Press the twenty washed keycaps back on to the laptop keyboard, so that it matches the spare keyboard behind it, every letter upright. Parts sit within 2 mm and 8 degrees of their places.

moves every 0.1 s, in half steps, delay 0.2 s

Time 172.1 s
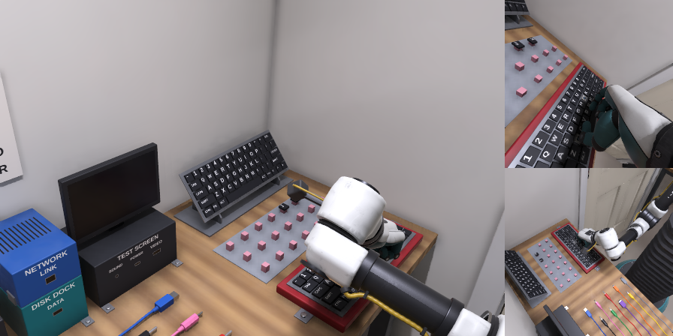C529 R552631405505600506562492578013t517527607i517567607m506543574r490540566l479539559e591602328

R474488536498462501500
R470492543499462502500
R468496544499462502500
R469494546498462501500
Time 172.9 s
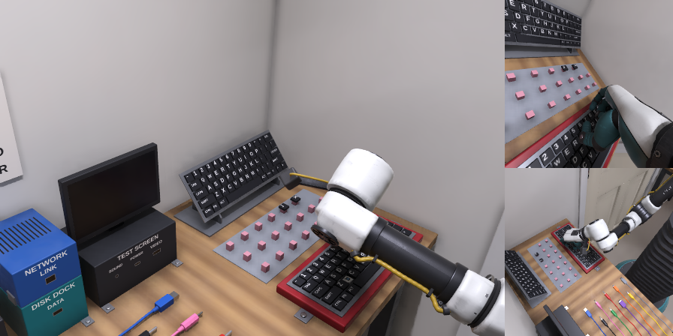C529 R542627420502600505516495599013t517527607i517567607m506543574r490540566l479539559e595599339

R473498545498462501500
R473498545498462501500
R471498545498462501500
R469496546498460501500
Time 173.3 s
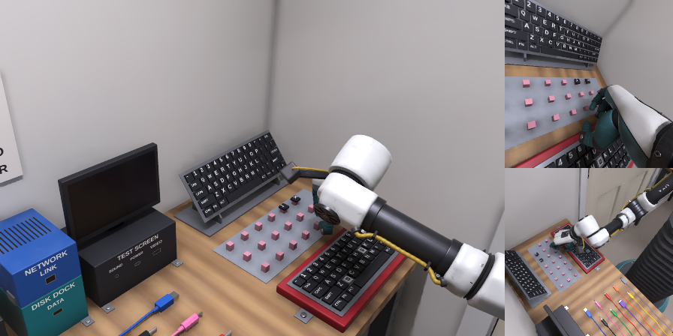C529 R537627430500600504489496599013t517527607i517567607m506543574r490540566l479539559e595595347

R471496545498462501500
R470498543500462500500
R470500543500462500500
R470504543500462500500
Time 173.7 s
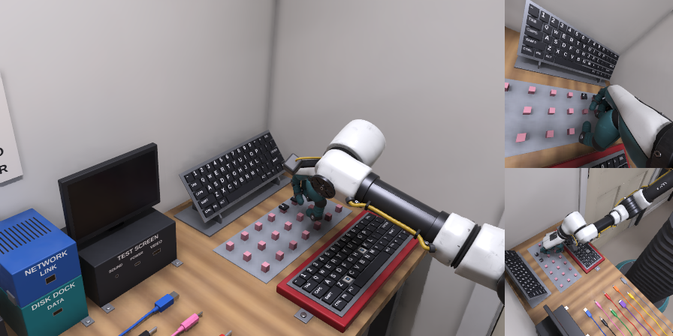C529 R531628440500600502462498593013t517527607i517567607m506543574r490540566l479539559e592590355

R473508540498462501500
R478512533500462500500
R485516523500466500500
R493518512500472500500
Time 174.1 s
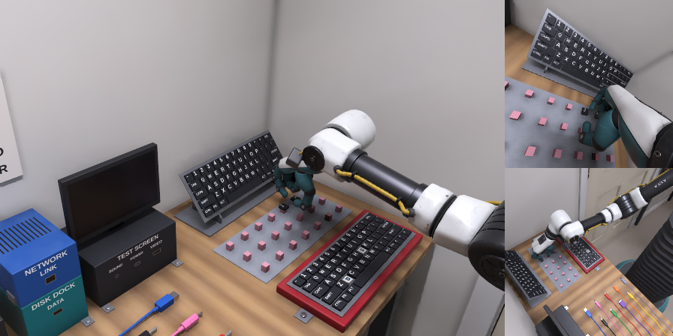C529 R524630449500600500439500579013t517527607i517567607m506543574r490540566l479539559e584584363

R497518505500482500500
R500516500
R499510496500496500500
R501504496
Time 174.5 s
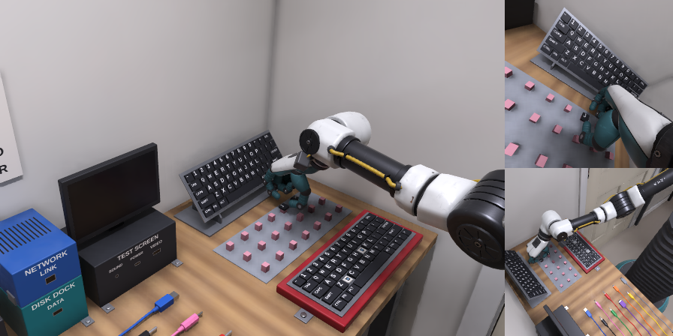C529 R522634453500600500424500566013t517527607i517567607m506543574r490540566l479539559e579578367

hold
hold
hold
hold
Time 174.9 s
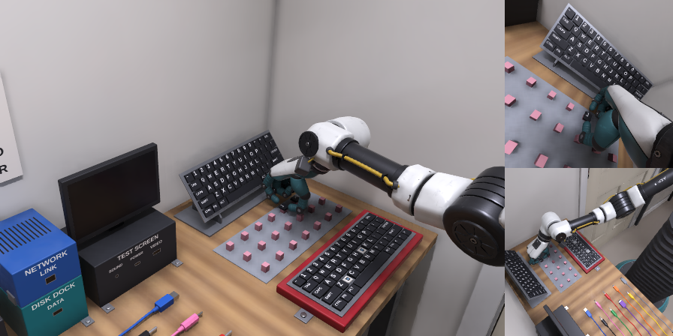C529 R522636453500600500423500564013t517527607i517567607m506543574r490540566l479539559e578578368

hold
hold
R503494495
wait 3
R500498500t500505499i500495500
hold
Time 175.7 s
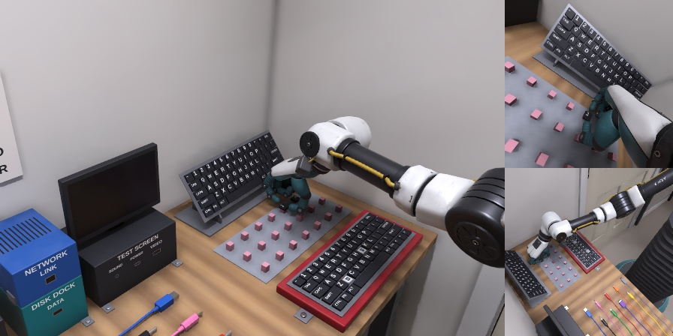C529 R523636452500600500423500564013t517527607i517567607m506543574r490540566l479539559e579578367

R498496501
R499494498t500502500i500495500
hold
Rt500501500i500495500
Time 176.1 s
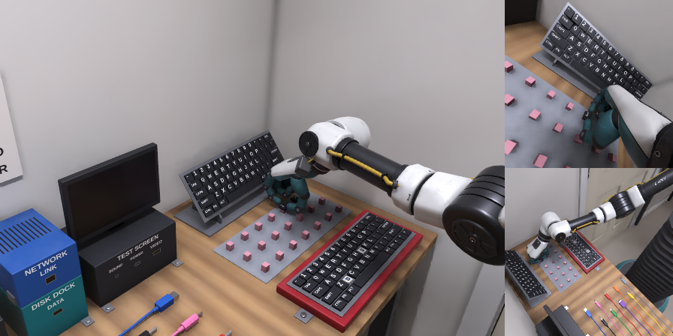C529 R522636453500600499423500564006t517532606i518562608m506543574r490540566l479539559e578577368

Rt500499500i500499500
R501494498t501501499i501498499m500500499r500500499l500500499
R501488498t501502498m500500497r500500497l500500497
R503482497t501503499i501497499
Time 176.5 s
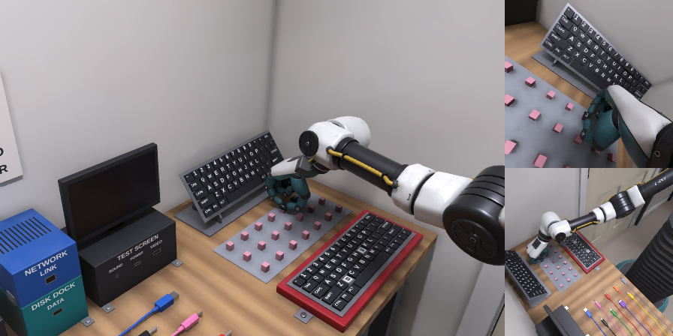C529 R522636453500600500423500564005t517532606i518559608m506543574r490540566l479539559e578577368

R510476489t500503499i500496498m500500497r500500497
R517474479m500500497r500500497l501501498
R532474465m500500497l501501498
R543476453m500500497r500501498l500501498
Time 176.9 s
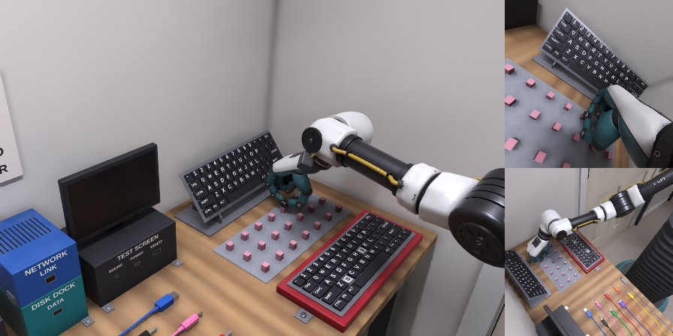C529 R524633452500600500423500564004t518532607i518559608m506544570r490540562l479539557e580578368

R556482439500500500500
R564484429
R569490424m500501499r500501499l500500499
R571496423
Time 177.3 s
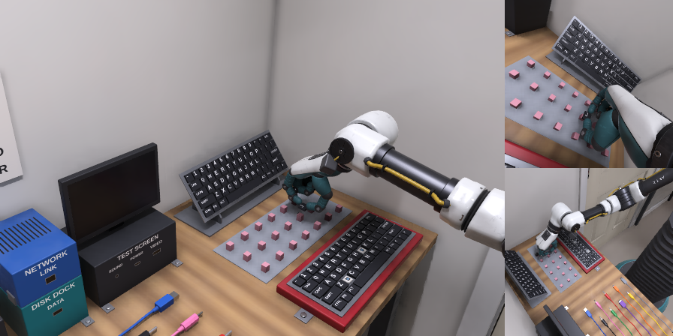C529 R533629442500600501423500564004t518532607i518559608m507544567r490541560l478540554e597584364

R572502423
R571506425
R560510436
R544512449
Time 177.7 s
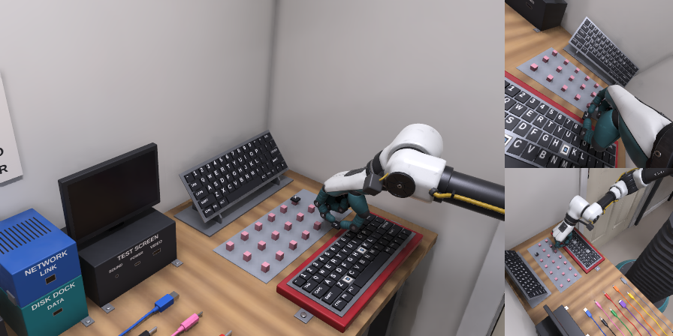C529 R547629427500600501423500564005t518532607i518559608m507544566r490542559l478540554e624580359

R526510466
R514508482
R506506492
R501506496
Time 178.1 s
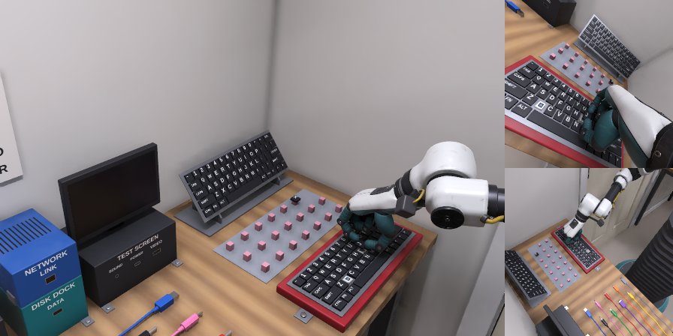C529 R556631418500600500423500564005t518532607i518559608m507544566r490542559l478540553e640570358

R499504496
hold
hold
hold
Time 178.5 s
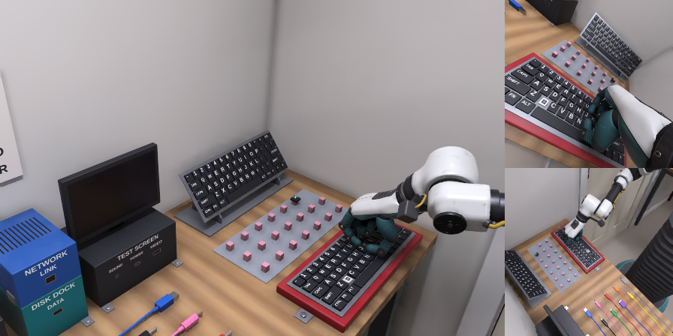C529 R556633417500600500423500564005t518532607i518559608m507544566r490542559l478540553e641570357

hold
R498498501
R496498501
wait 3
Rt499501499i500498499
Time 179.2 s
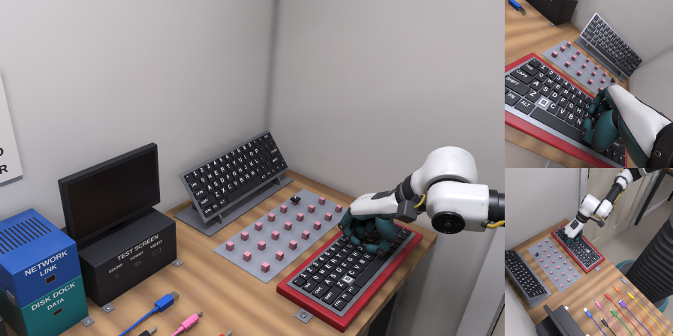C529 R556633417500600500423500564005t518532607i518559608m507544566r490542559l478540553e640571357

Rt499500500i500499500
Rt500498500i500502500
Rt500495500i499505500
Rt500494501i499508500m500500502r500500502l500500501
Rt500497500i499505500m500499505r500498503l500500502
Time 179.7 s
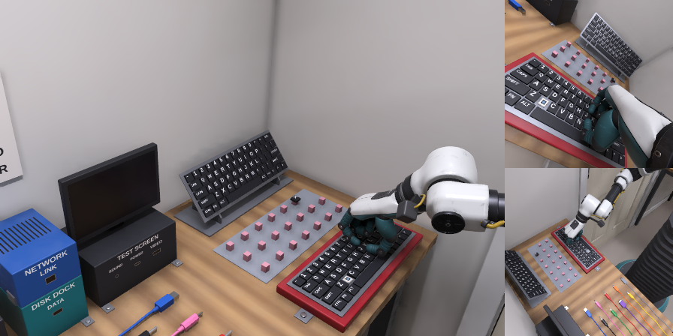C529 R556633417500600500423500564006t517531607i518560608m507544566r490542559l478540553e640571357

Rm500500505r500498503
Rm500499505r500499503l500500502
R498494501502500501500
R496488501503500505500m500500502r500500502l500500502
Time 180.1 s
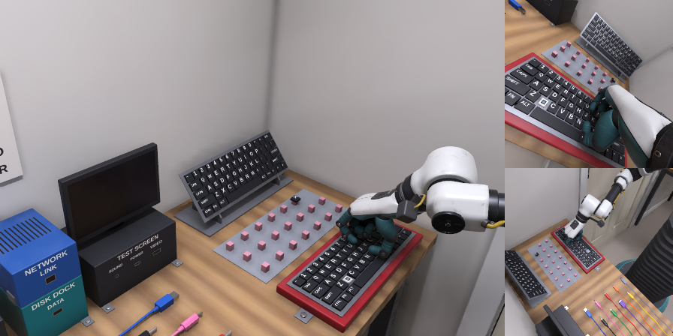C529 R556633417500600500423500564013t517527607i517566608m507544571r490540562l478540555e640570357

R489486505506500507500m500500501r500500502
R476490513508500508500l500500502
R473496514508500508500
R483504507r500500501l501499502
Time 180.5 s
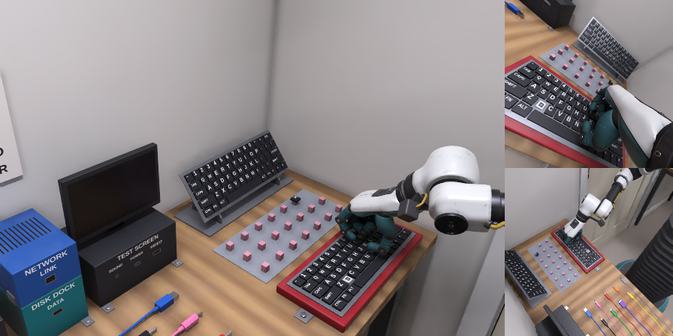C529 R555631419497600503423496564013t517527607i517566608m507543574r490540565l478540557e641569358

R494508502
R498510501
R500506500
hold
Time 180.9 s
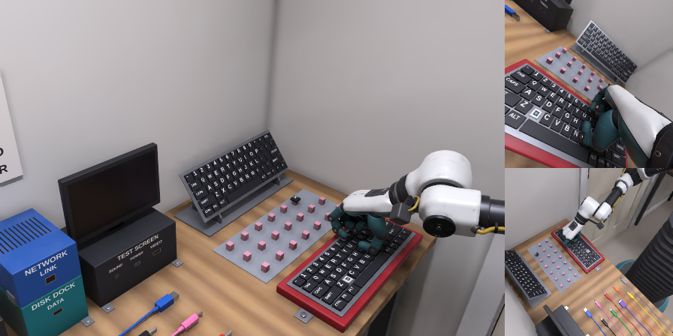C529 R552633420494600506424492564013t517527607i517566608m507543574r490540566l479539559e638575355

R499502498
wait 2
R499492498
R498482501
R492474508
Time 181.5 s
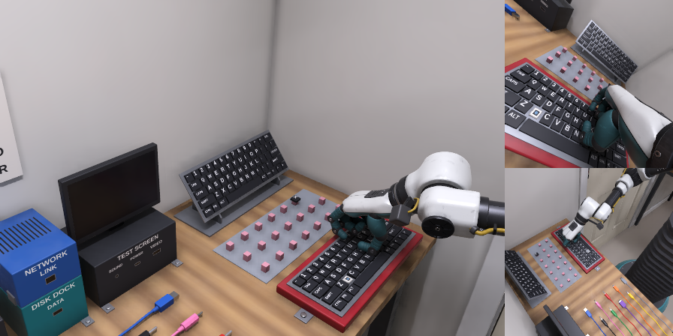C529 R552633420494600506424492564012t517528606i517566608m507543574r490540566l479539560e637576355

R488474518498500499500
R478478535
R470484549
R461490562499500496500
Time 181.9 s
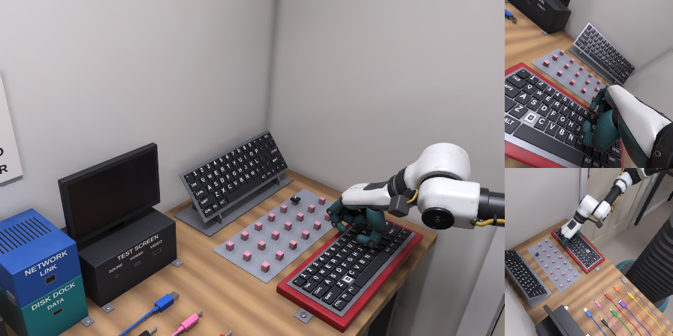C529 R551629422494600505424492564013t518527607i517566608m507543574r490540566l479539560e637573357

R457494572
R454496576497502497500
R454498576497502497500
R454502576
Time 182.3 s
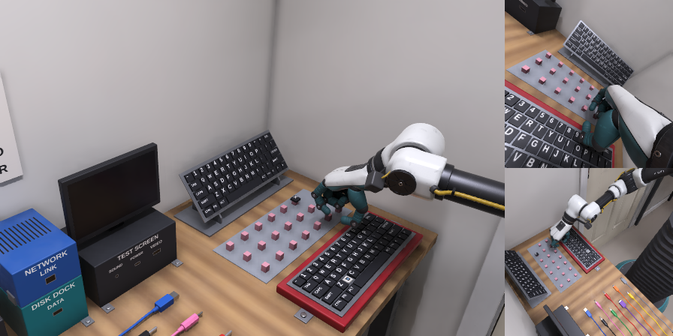C529 R544628435496600504424495564013t518527607i517566608m507543574r490540566l479539560e622580361

R456506576499500496500
R462510566
R466514557501500496500
R477518539
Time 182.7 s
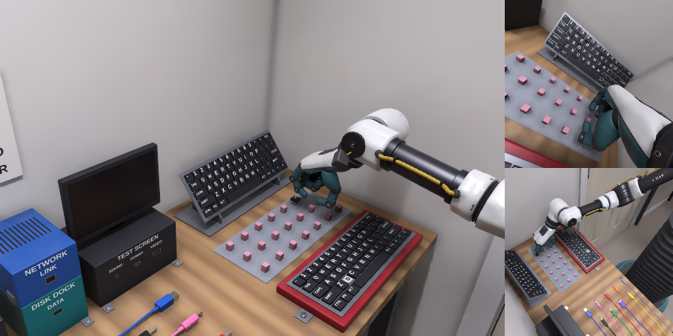C529 R535629451498600501424498565013t518527607i517566608m507543574r490540566l479539560e597581367

R486518526501500498500
R497516513
R501510504
R504506499
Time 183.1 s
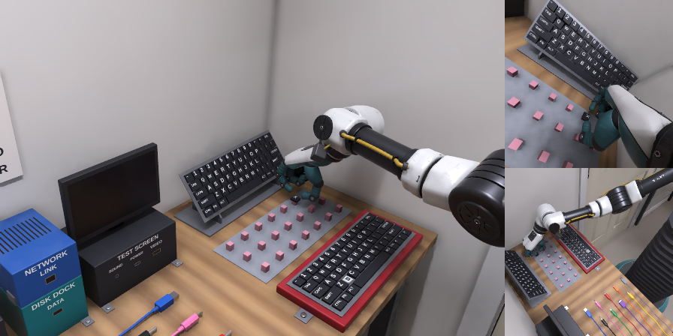C529 R529633459500600500423500564013t518527607i517566608m507543574r490540566l479539560e579573372

R501502498500502500500
hold
hold
hold
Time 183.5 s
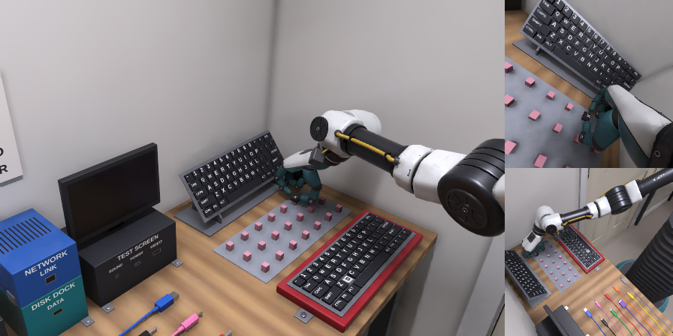C529 R529636461500600500423500564013t518527607i517566608m507543574r490540566l479539560e576571373

hold
hold
R503496495
R504494493
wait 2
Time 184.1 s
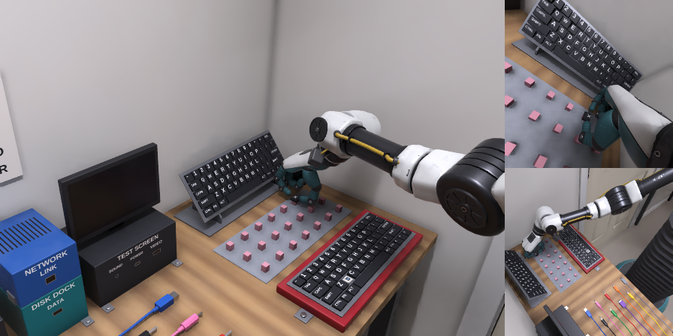C529 R529636461500600500424500565013t518527607i517566608m507543574r490540566l479539560e576571373

hold
R501496498t500504500i501496500
R499498498t500505500i501494500
hold
Rt500503500i500494500
